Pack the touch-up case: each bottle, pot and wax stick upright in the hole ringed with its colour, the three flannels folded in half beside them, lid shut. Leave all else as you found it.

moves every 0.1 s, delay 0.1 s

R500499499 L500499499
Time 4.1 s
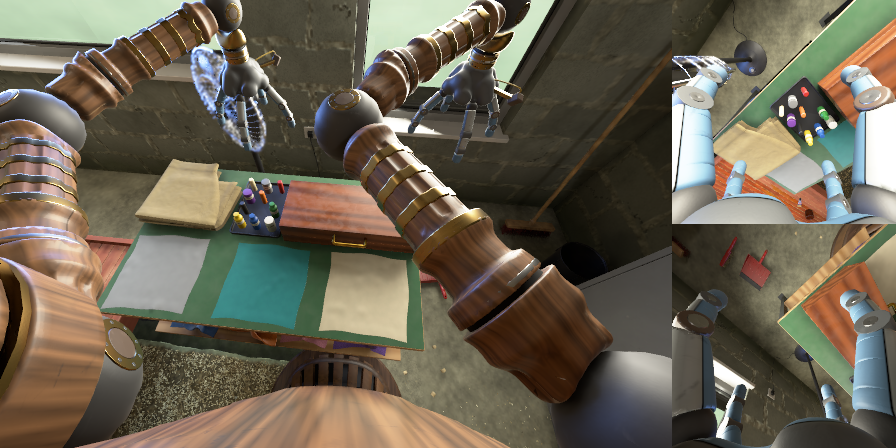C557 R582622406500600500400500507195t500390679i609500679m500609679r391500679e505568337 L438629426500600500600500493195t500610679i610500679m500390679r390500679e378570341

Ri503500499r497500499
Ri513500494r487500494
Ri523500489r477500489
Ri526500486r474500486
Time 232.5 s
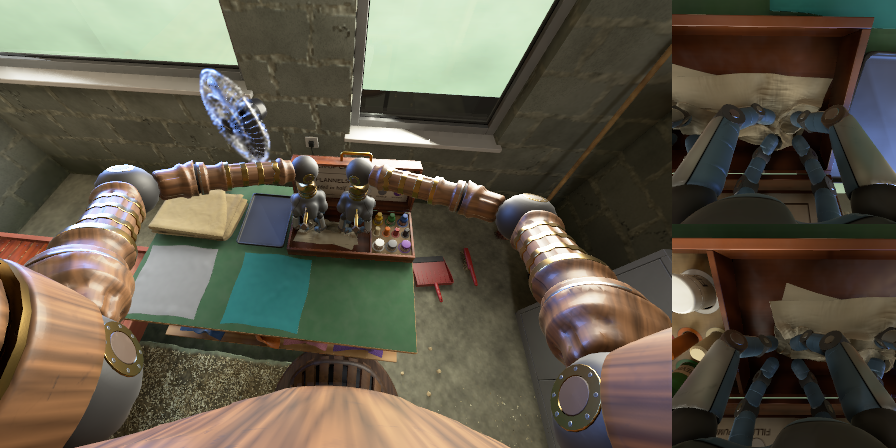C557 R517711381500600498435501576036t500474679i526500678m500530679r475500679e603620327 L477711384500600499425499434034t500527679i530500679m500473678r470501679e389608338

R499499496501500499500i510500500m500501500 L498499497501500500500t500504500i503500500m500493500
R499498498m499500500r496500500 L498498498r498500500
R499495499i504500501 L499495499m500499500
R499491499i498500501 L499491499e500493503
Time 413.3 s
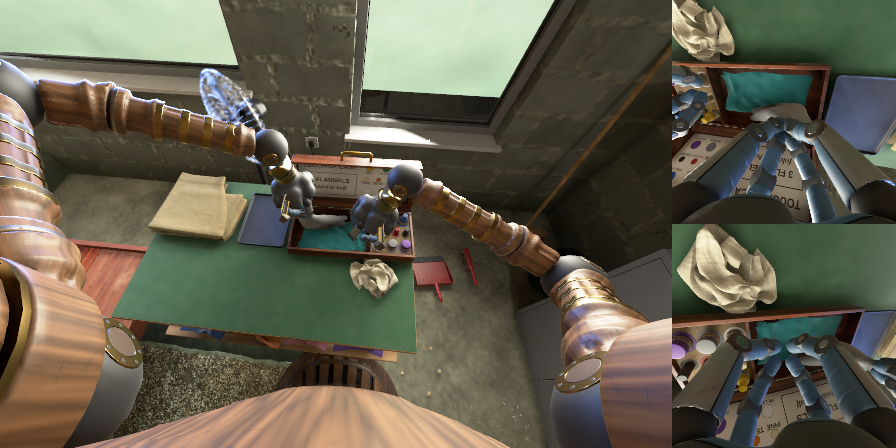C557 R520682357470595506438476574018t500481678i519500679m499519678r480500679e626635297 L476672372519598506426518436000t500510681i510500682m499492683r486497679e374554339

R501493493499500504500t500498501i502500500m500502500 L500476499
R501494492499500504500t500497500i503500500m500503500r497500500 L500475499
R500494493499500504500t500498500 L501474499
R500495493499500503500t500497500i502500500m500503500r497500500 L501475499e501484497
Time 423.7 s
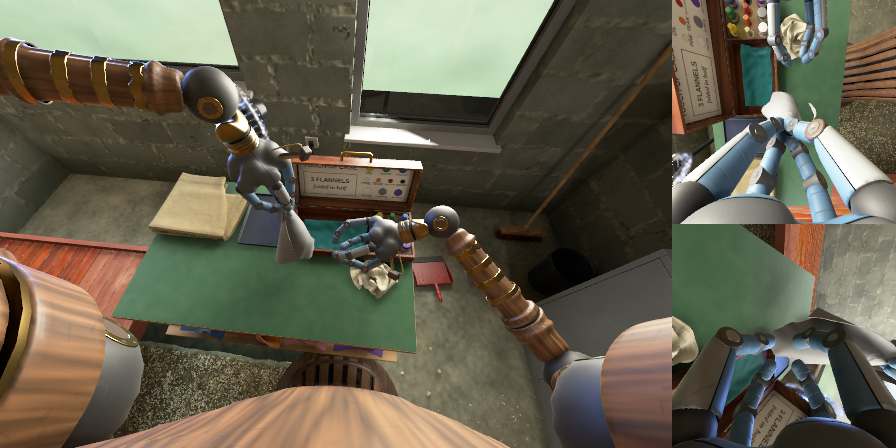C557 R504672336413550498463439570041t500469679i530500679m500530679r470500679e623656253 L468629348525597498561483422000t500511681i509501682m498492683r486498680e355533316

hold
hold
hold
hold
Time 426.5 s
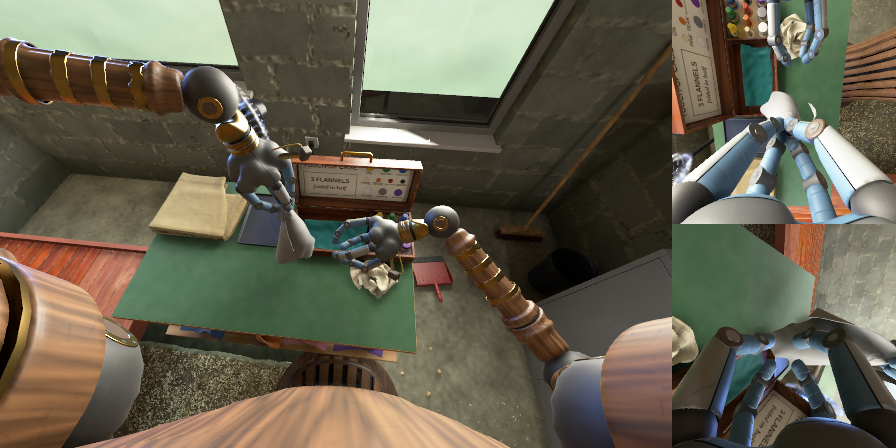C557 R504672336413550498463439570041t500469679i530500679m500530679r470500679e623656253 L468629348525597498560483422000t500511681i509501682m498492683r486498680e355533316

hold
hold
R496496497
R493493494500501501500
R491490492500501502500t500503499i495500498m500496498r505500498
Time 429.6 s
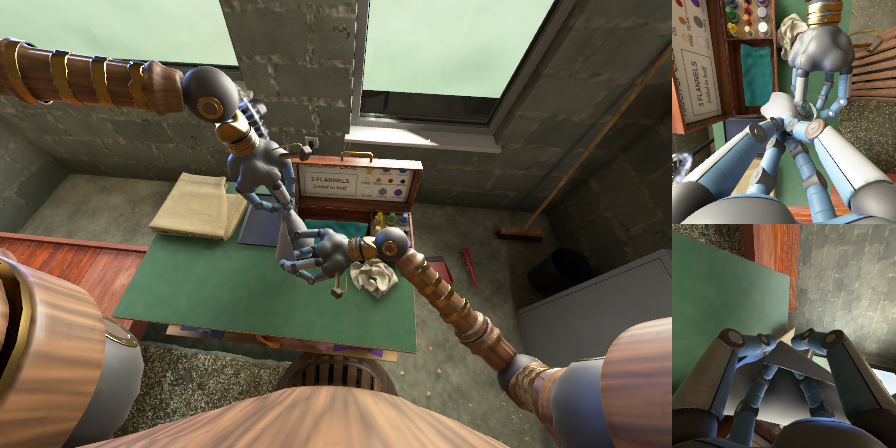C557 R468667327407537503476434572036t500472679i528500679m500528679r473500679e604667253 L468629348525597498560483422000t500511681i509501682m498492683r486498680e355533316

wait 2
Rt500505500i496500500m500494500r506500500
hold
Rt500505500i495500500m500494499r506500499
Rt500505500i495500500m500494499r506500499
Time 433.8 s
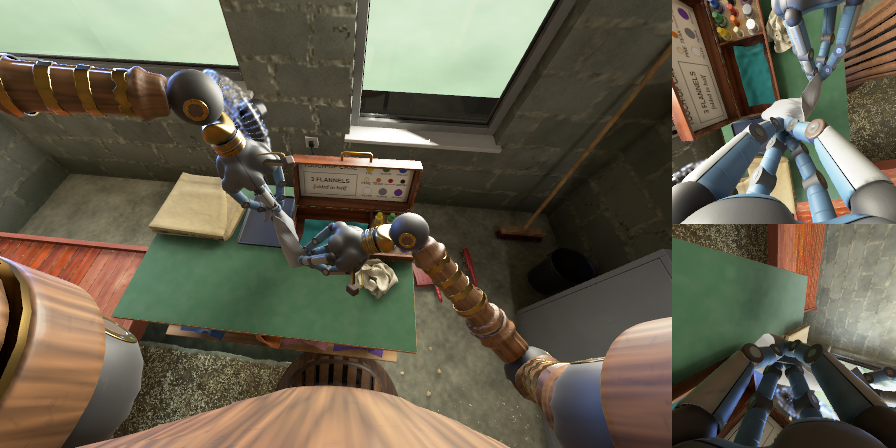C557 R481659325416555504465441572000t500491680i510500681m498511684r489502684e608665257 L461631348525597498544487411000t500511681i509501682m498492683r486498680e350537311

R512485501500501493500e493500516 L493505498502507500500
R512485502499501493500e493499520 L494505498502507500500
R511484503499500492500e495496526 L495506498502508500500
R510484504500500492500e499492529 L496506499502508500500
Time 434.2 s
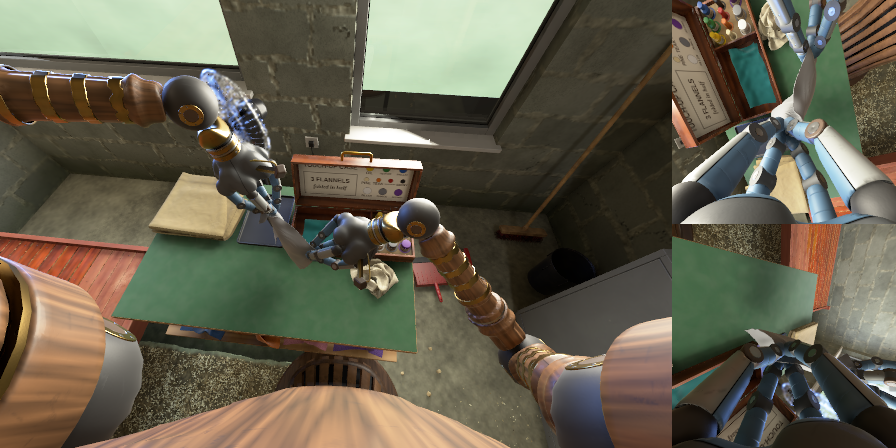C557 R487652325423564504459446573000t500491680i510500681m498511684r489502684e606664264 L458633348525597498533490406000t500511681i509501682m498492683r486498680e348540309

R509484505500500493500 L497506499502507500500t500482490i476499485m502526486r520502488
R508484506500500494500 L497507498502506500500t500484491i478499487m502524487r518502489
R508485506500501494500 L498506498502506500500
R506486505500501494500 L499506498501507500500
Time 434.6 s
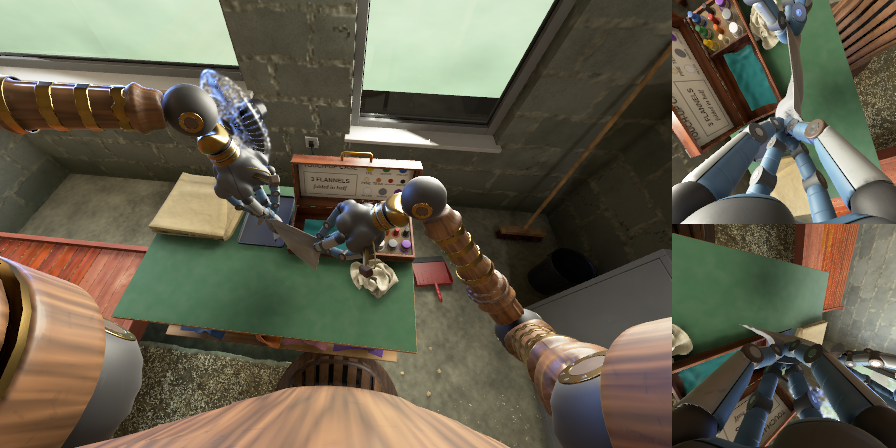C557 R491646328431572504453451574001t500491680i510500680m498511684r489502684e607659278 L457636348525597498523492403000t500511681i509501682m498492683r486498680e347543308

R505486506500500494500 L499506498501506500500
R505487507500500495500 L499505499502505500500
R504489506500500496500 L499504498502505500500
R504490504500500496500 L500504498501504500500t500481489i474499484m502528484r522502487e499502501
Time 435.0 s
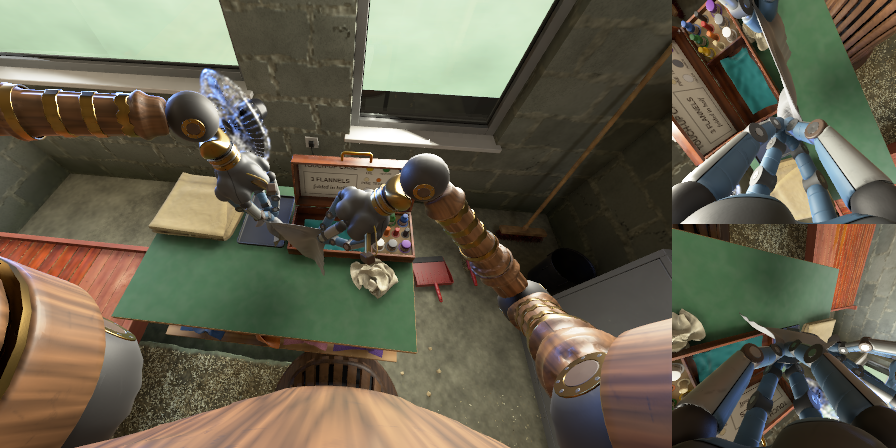C557 R494640331438578504449456574001t500491680i510500680m499512684r489502684e609651292 L456639347525597498513494401000t500511681i509501682m498492683r486498680e346546308

R503491503500500497500 L500504498501504500500t500478487i470499481m502532481r525502484e501500502
R502492504500501498500 L499503499501503500500t500476485i467499477m502535478r528502481
R502494503500501498500 L499502499501503500500t500474483i464499474m502539474r531502478
R502496501 Lt500472481i461499471m502542471r534502475
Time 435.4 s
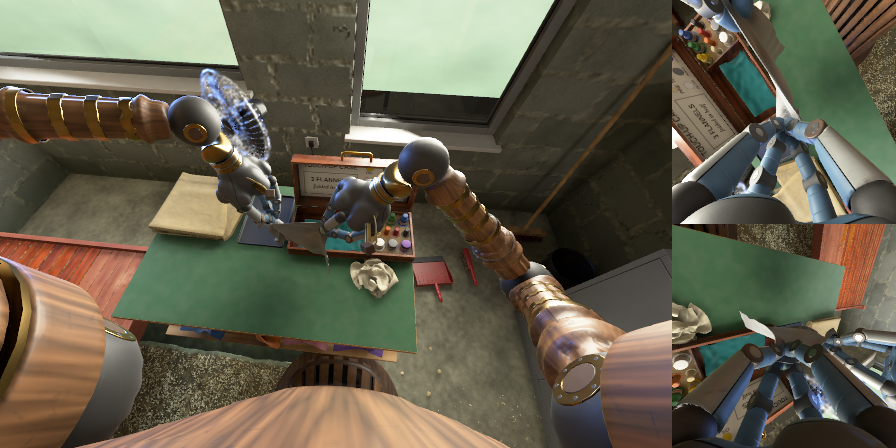C557 R495636334442581504448459575001t500491680i510500681m499512684r489502684e610645300 L457641347525597498508496400000t500511681i509501682m498493683r486498679e347546308

R502498499 Lt500471480i460499469m502544469r536502474
R502499498500500500500
hold
hold
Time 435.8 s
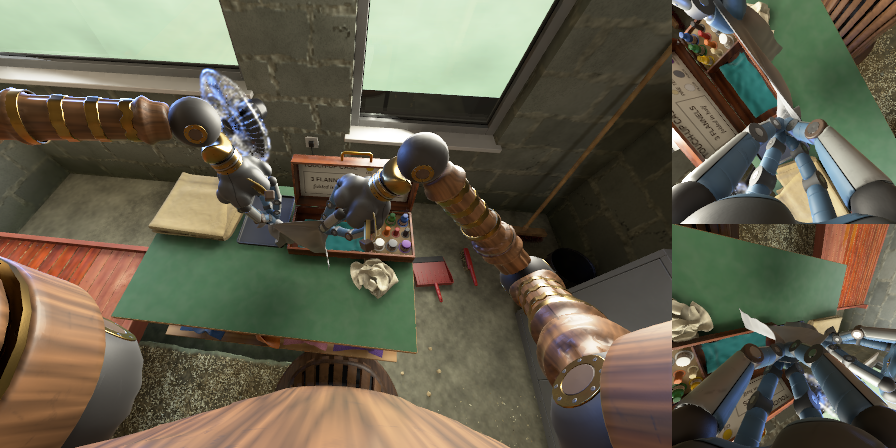C557 R495635334443582504447459575001t500492680i510500681m499512684r489502684e610644302 L457641347526597498506496400000t500511681i509500682m498493683r486498679e346547308

hold
hold
hold
hold
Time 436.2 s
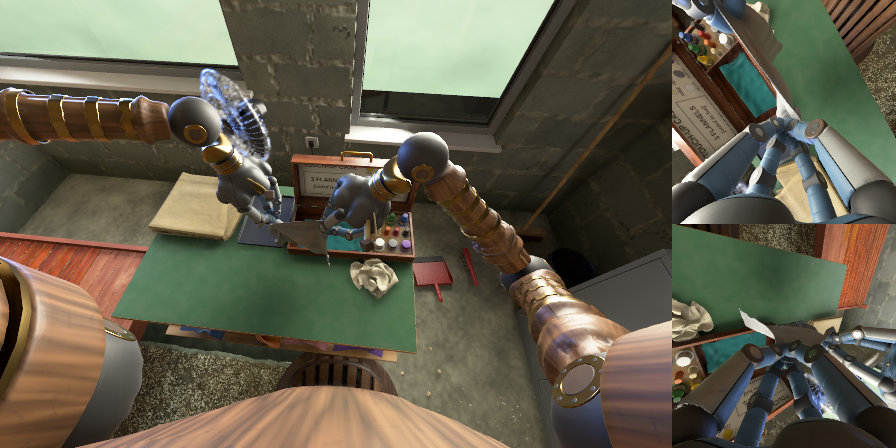C557 R495635334443582504447459575001t500492680i510501681m499512685r489502684e610644302 L457641347526597498506496400000t500511681i509500682m498493683r486498679e346547308

hold
hold
hold
hold
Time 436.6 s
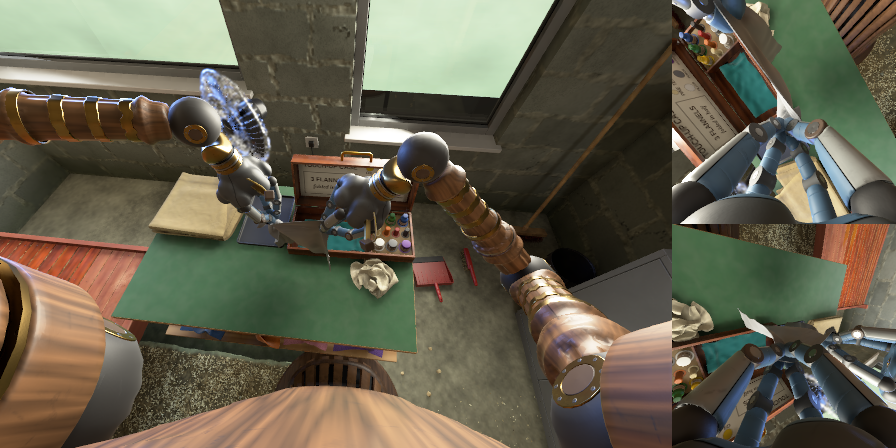C557 R495635334443582504447459575001t500492680i510501680m499512685r489502684e610644302 L457641347526597498506496400000t500511681i509500682m498493683r486498679e346547308

hold
hold
hold
hold
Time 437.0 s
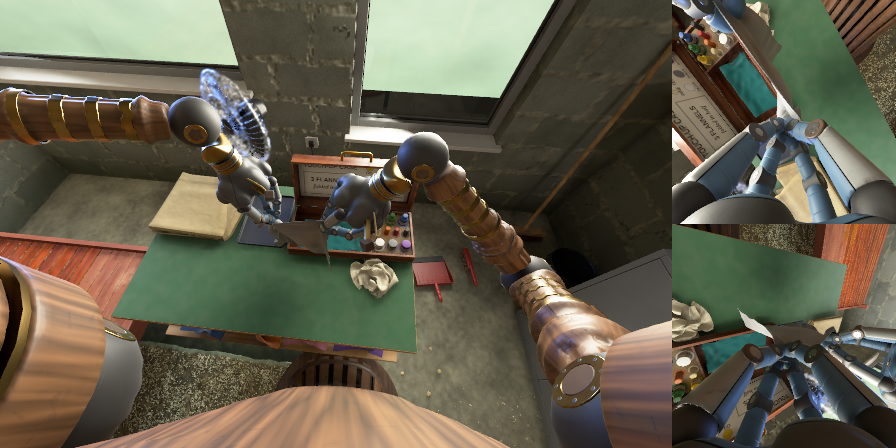C557 R495635334443582504447459575001t500492680i510501680m499512685r489502684e610644302 L457641347526597498506496400000t500511681i509500682m498493683r486498679e346547308

hold
hold
hold
hold
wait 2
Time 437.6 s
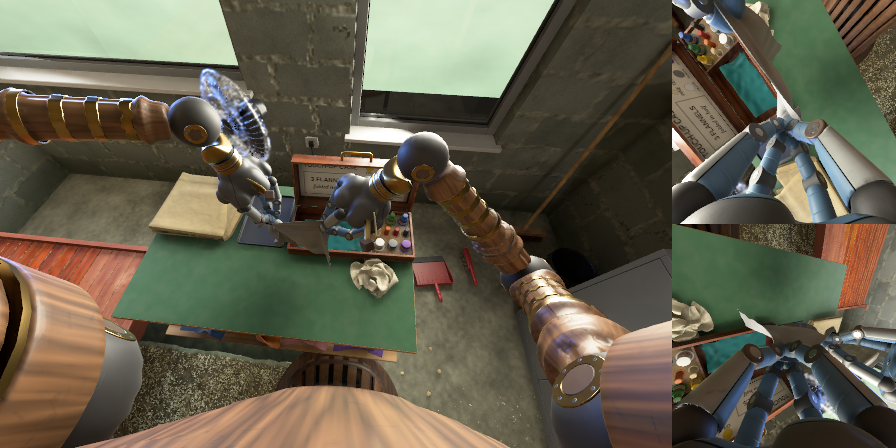C557 R495635334443582504447459575000t500492680i510501680m499512685r489502684e610644302 L457641347526597498506496400000t500511681i509500682m498493683r486498679e346547308

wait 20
L500500498
L502500498
L504500498
L504500498t500472481i460500470m502542471r535502475
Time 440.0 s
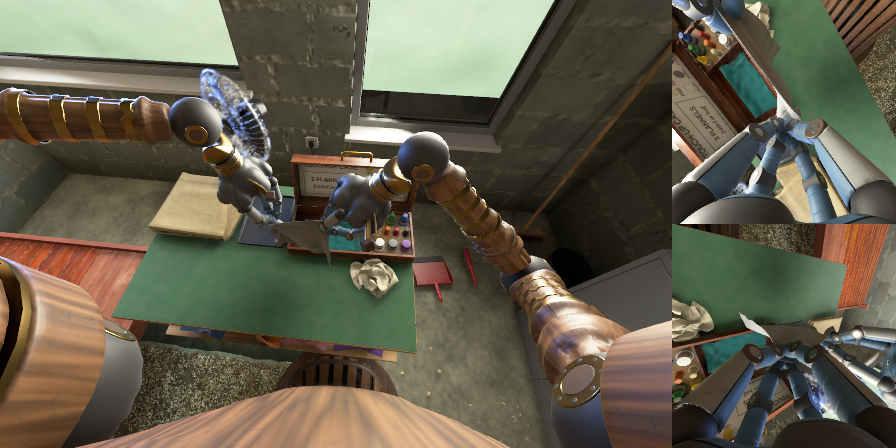C557 R496635334443582504447459575000t500492679i509502680m499512685r490502683e610644302 L457641347525597498506496400000t500510681i509500682m498493683r486498679e347547309

Lt500479486i471500479m502532479r527502482
L500499499t500495495i490500491m502510491r511502493
Lt500506500i508500499m502495497r500502499
Lt500506499i508500499m502489499r498502500
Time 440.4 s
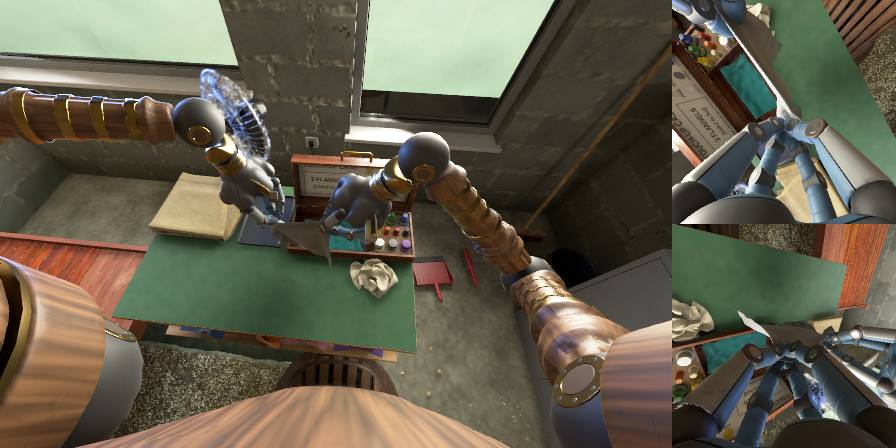C557 R496635334443582504447459575000t500492679i509502680m499512685r490502683e610644302 L459641347525597498506496400000t500511680i510500681m498492683r486498679e347547310

Lt500505499i505499499m502486499r498502500
Lt500502498m500494498
Li500500499m500500498
Lt500502500i503500499m500500499r497500500
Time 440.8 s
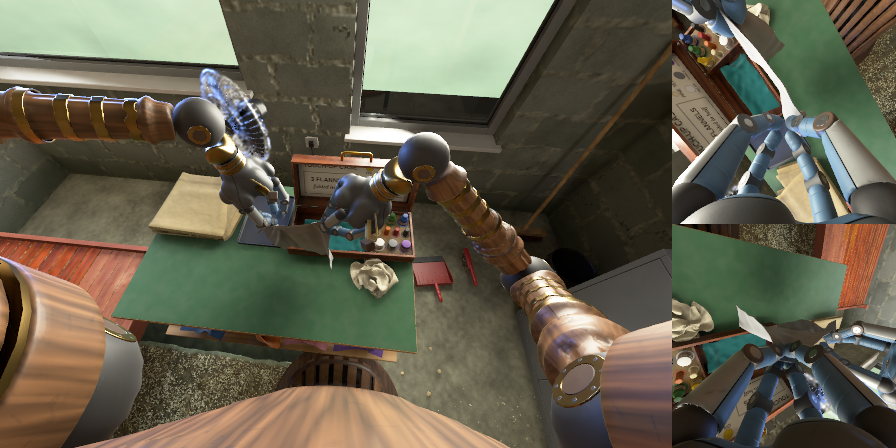C557 R496635334443582504447459575000t500492679i509502680m499512685r490502683e610644302 L459641347525597498506496400016t500517679i516500680m500482680r484500679e348547310

Lt500503501i504500500m500498500r496499500
Li504500500
hold
Lt500502500i503500500m500497500r497500500
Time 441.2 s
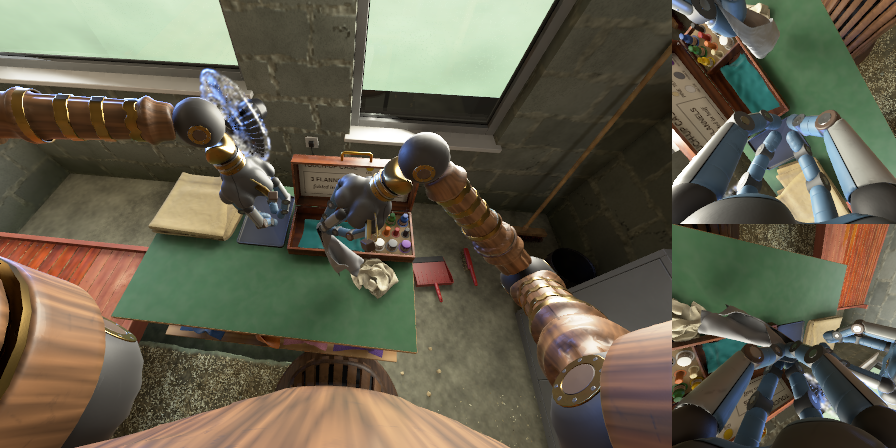C557 R496635334443582504447459575000t500492679i509502680m499512685r490502683e610644302 L459641347525597498506496400018t500519679i519500679m500481679r481500679e348547310

Lt500503500i503500500m500497500r497500500
Lm500497500
hold
Lt500503500i503500500m500497500r497500500
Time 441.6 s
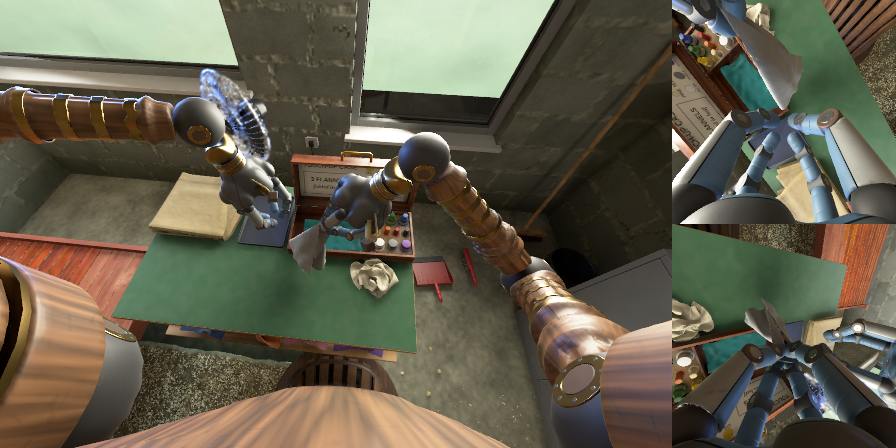C557 R496635334443582504447459575000t500492679i509502680m499512685r490502683e610644302 L459641347525597498506496400024t500522679i522500679m500478679r478500679e348547310

hold
hold
hold
L499500499i501500500m500499500
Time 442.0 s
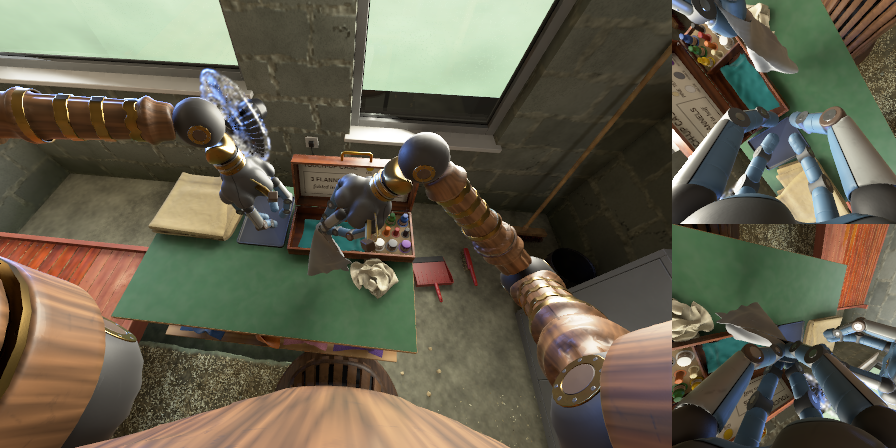C557 R496635334443582504447459575000t500492679i509502680m499512685r490502683e610644302 L459641347525597498506496400029t500525679i524500679m500476679r476500679e348547310

L494498499
R499499499500500499500 L488496499t500501500i501500500m500499500r499500500
R499498500 L484496498
R499497500500500499500 L482496498t500502500i502500500m500498500r498500500
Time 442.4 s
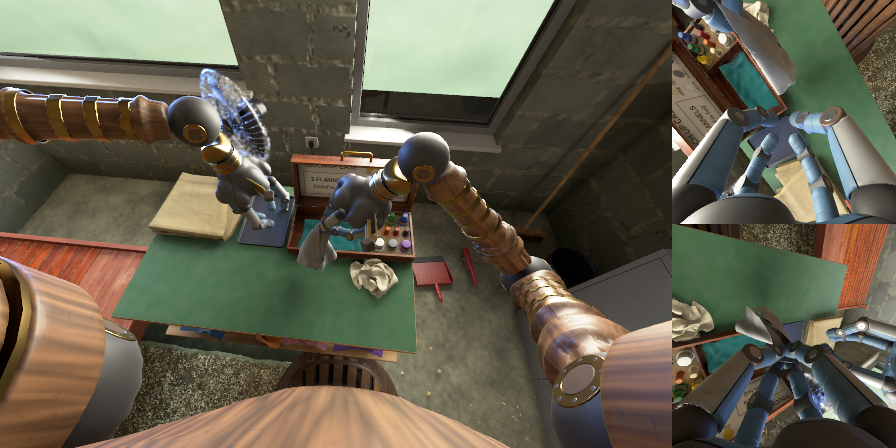C557 R496635334443582504447460575000t500492679i509502680m499512685r490502683e610643302 L456640347525597498506496400030t500525679i525500679m500475679r475500679e346546307

R499497500500500498500 L481496499e492495484
R499496500 L482496499r498500500
R499496501500500498500 L486498498501503499500t500501500
R499497501500500498500 L489500498503507497500
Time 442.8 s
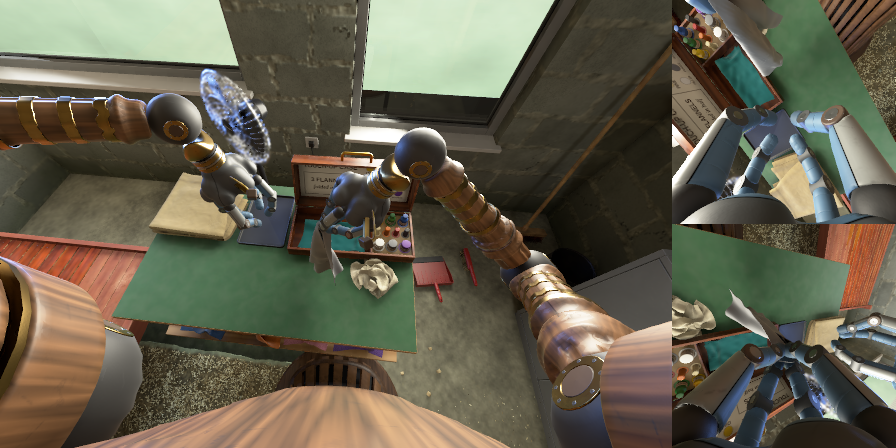C557 R496634335445584504446461575000t500492679i509502680m499512685r490502683e610642305 L448639347525597498506496400034t500527679i527500679m500473679r473500679e342545299

R498496501500500498500e503488512 L490502498504510496500
R498496501500500498500e506484514 L491503496505512495500t500501500i501500500m500499500
R499496501500500498500e503486513 L491505496506513495500
R499495501500500497500e499488512 L491507497506513495500
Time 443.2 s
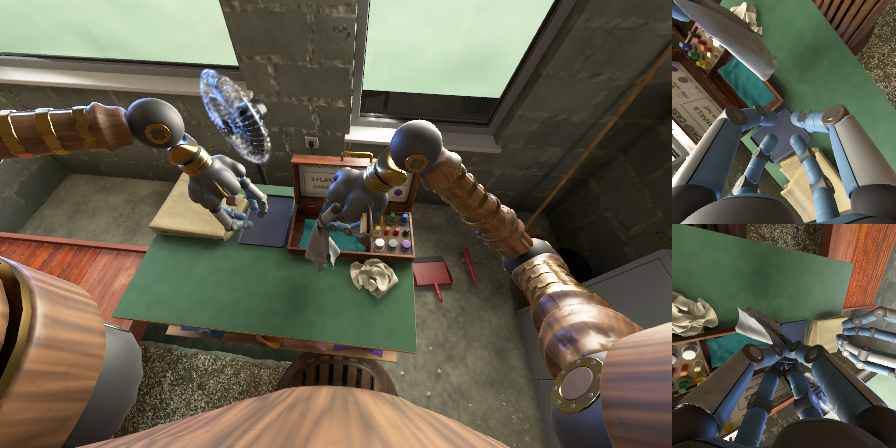C557 R495633336448585504445463575000t500492679i509502680m499512685r490502683e611636311 L444640346531595499492502400035t500528679i527500679m500473679r473500679e337550290

R499495501500500497500r544498468e500485513 L492509497506514494500
R498495501499500498500e503483513 L493511497506514494500i501500500m500499500r499500500
R498495501499500498500e501485513 L493512496507514494500
R499495502500500497500e498487512 L493513496507514494500
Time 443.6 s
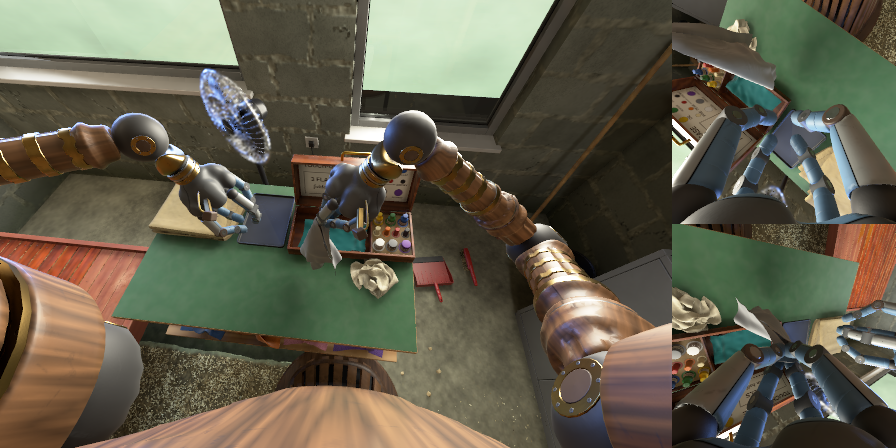C557 R495631337452587503443466575000t500492679i509502680m499512685r490502683e611629317 L440644345539592501471513405036t500528679i528500679m500472679r472500679e333560281

R499495501500500497500e499485512 L494514496506514494500
R499495501500500497500e501482512 L495515496506515494500t500501500i501500500m500499500r499500500
R499495502500501497500e500484511 L496516496506515494500
R499495502500501497500e496487511 L497516496506514494500
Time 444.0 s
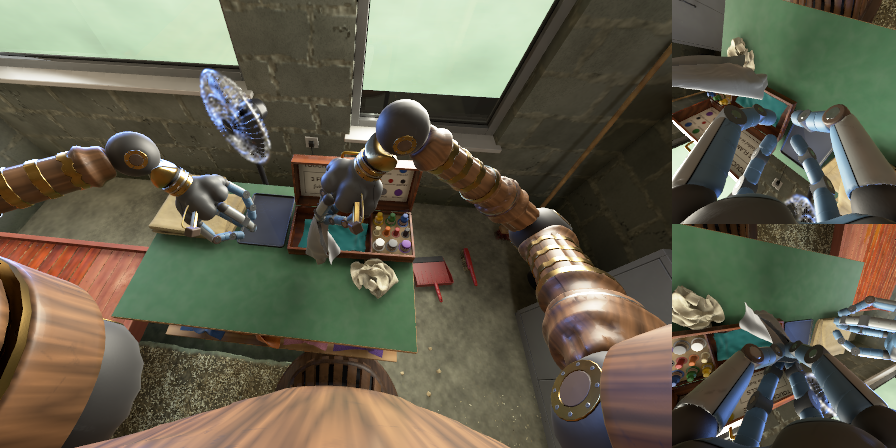C557 R494629338456590503441469575000t500492679i509502680m499512685r490502683e611623322 L438650344548588500453526416037t500528679i529500679m500471679r472500679e331571272

R499495501500500498500e499486510 L498516496506514495500
R499495501500500498500e502482510 L499515496506513494500
R499496501500500497500e501480511 L499514496504509492500
R499496501e502481509 L500515496501506489500
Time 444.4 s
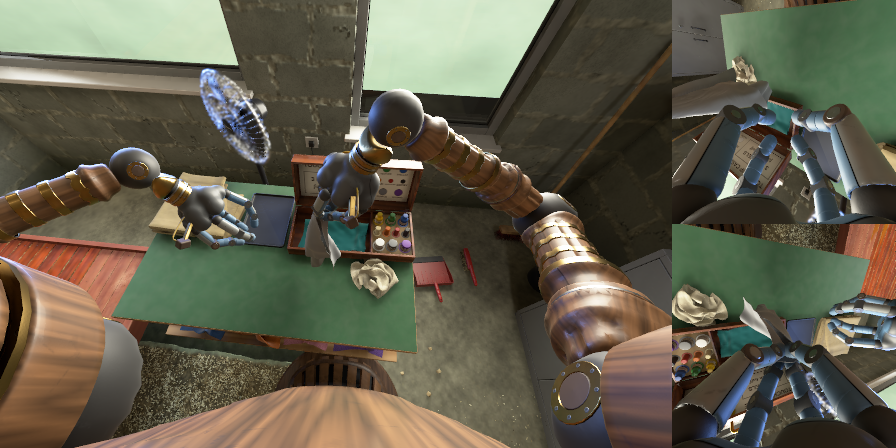C557 R494627339460591503441471575000t500492679i509502680m499512685r490502683e611615327 L437657343556583496439538430039t500529679i529500679m500471679r471500679e331582267

R499496500500500498500e500485508 L502516496500504487500
R499496500500500498500 L503517496499503487500
R499497500500500498500 L504517496498503488500
R500497501 L505516497499502489500
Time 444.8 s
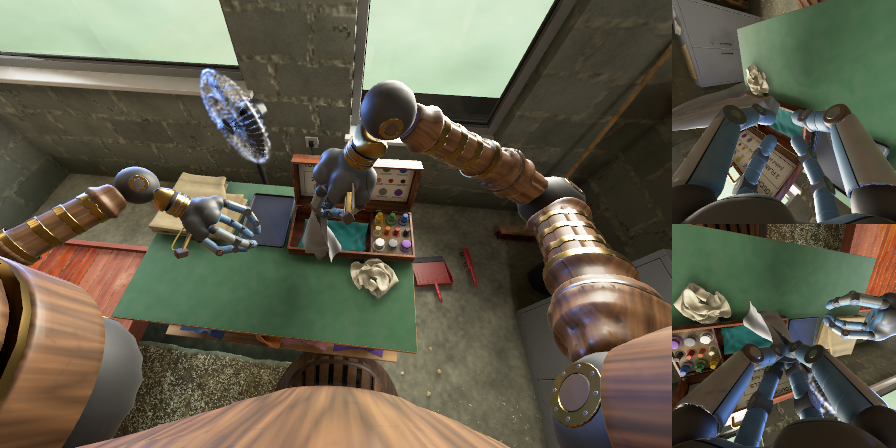C557 R493625340463593503440474575000t500492679i509502680m499512685r490502683e611609331 L438664341570571492442550435039t500529679i529500679m500471679r471500679e334597260

R500497501500500499500 L506515497499502491500
R500497500500500498500 L506513497499502492500e508520497
L504512497499501492500e508517499
R500499499 L504510497499501494500e507515499
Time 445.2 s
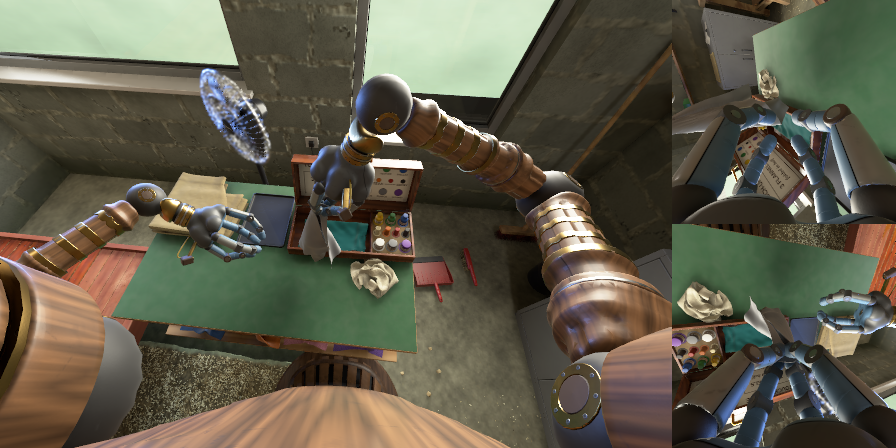C557 R493625341465594503439475575000t500492679i509502680m499512685r490502683e609606333 L441670340580559488449557436039t500529679i529500679m500471679r471500679e338610257

L503505498500501497500
hold
L500499499500500500500
hold
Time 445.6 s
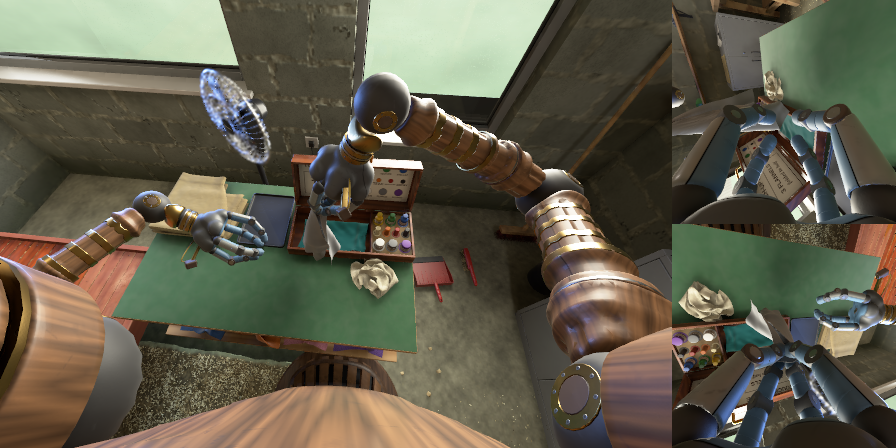C557 R493624341466594503439476575000t500492679i509502680m500512685r490502683e609606333 L442673339583553487451560436039t500529679i529500679m500471679r471500679e340614256

hold
hold
hold
hold
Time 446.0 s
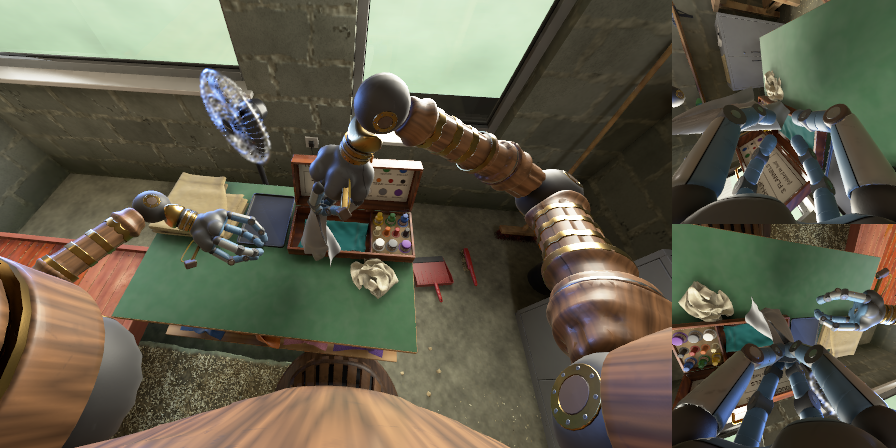C557 R493624341466594503439475575000t500492679i509501680m500512685r490502683e609606333 L442673339583553487452560436039t500529679i529500679m500471679r471500679e340614256

hold
hold
hold
hold
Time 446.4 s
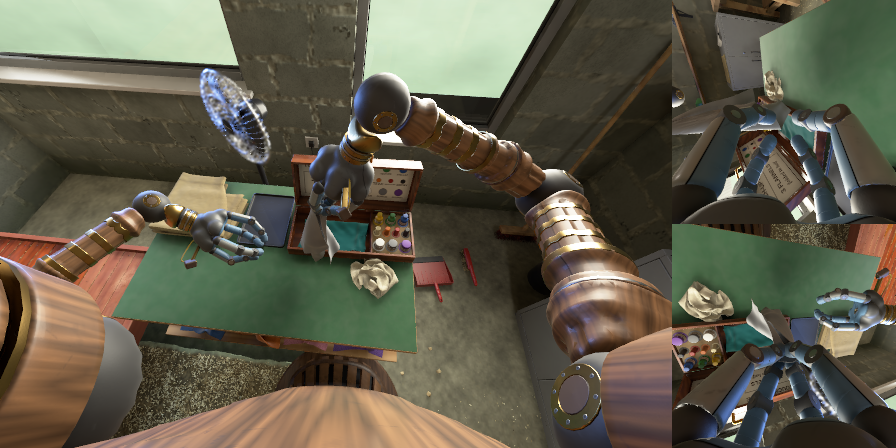C557 R493624341466594503439476575000t500492680i509501680m500512685r490502683e609606333 L442673339583553487451560436039t500529679i529500679m500471679r471500679e340614256

hold
hold
hold
hold
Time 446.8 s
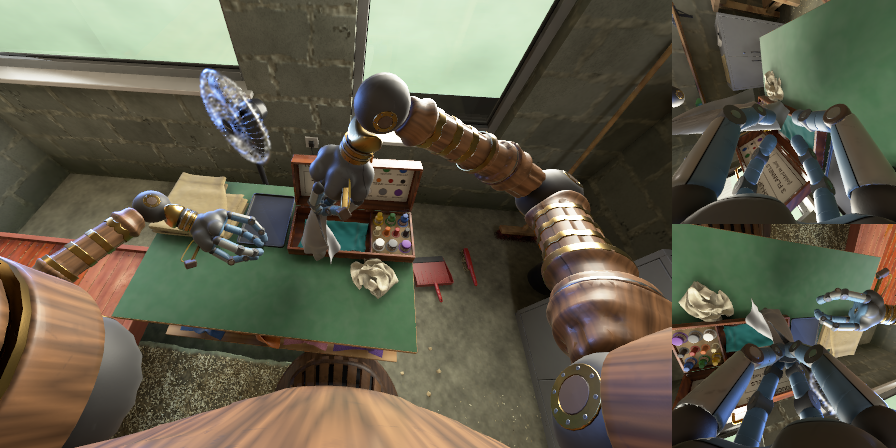C557 R493624341466594503439476575000t500492680i509501680m500512685r490502683e609606333 L442673339583553487451560436039t500529679i529500679m500471679r471500679e340614256

hold
hold
hold
hold
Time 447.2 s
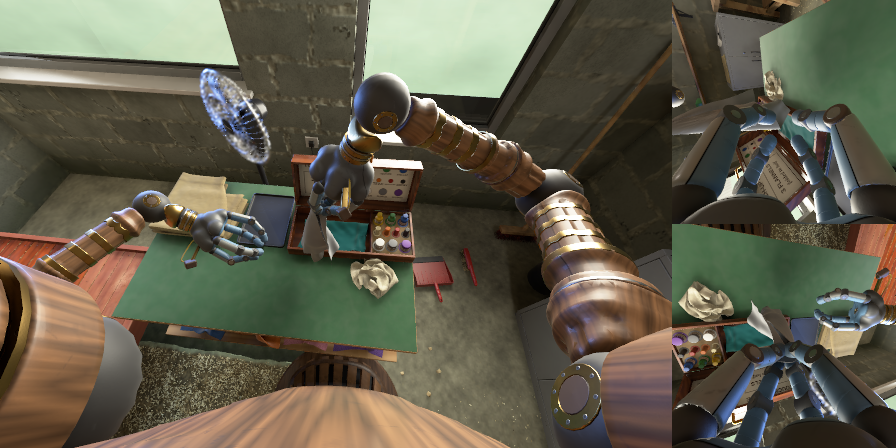C557 R493624341466594503439476575000t500492680i509501680m500512684r490502683e609606333 L442673339583553487451560436039t500529679i529500679m500471679r471500679e340614256

hold
Ri462499471
hold
hold
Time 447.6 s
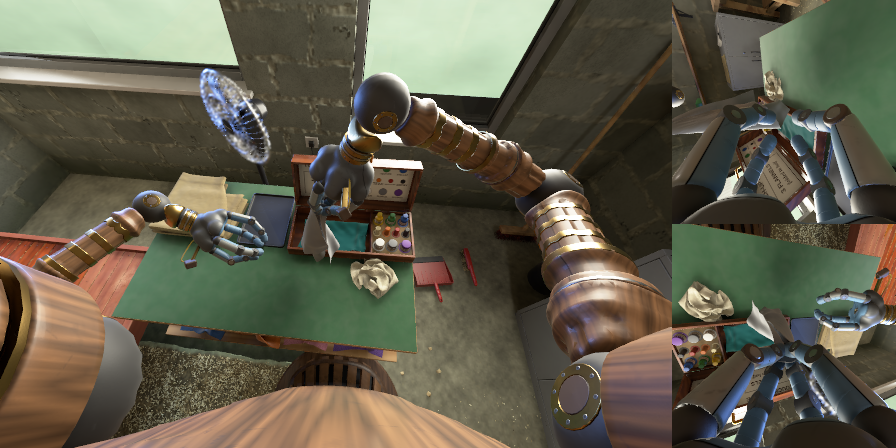C557 R493624341466594503439475575000t500492680i510501680m500512685r490502683e609606333 L442673339583553487451560436039t500529679i529500679m500471679r471500679e340614256

hold
hold
hold
hold
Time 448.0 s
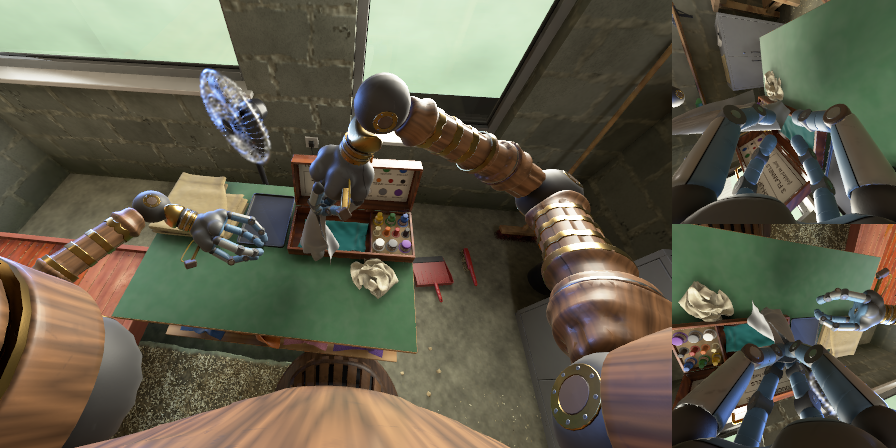C557 R493624341466594503439475575000t500492679i510501680m500512685r490503683e609606333 L442673339583553487451560436039t500529679i529500679m500471679r471500679e340614256

hold
hold
hold
hold
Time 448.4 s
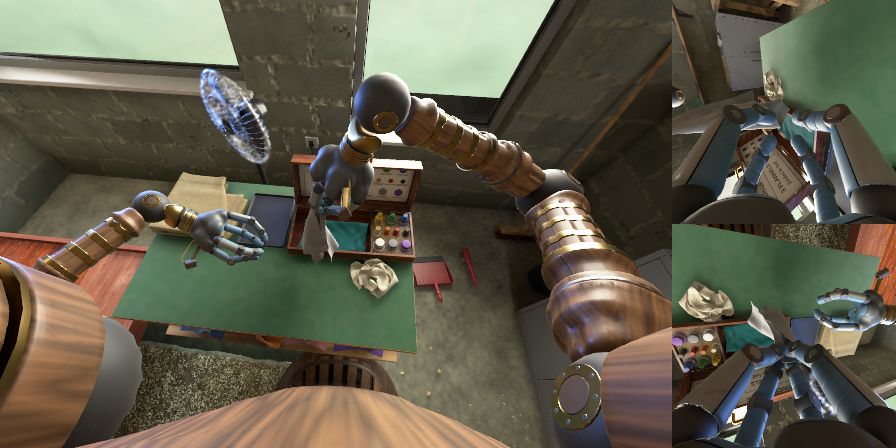C557 R493624341466594503439475575000t500492679i510501681m500512684r491503683e609606333 L442673339583553487451560436039t500529679i529500679m500471679r471500679e340614256

hold
hold
hold
hold
